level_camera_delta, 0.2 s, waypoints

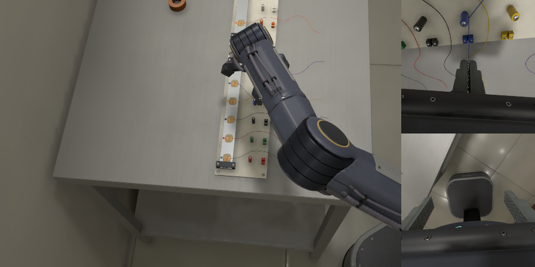R 375 833 604, 0 100 0, 88 0 48, 110. L 78 1018 538, 31 94 -11, 32 0 95, 1. Camera 1898, -11 90 41, 99 12 0

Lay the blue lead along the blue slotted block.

R500500500500500500500 L501502499500500500504
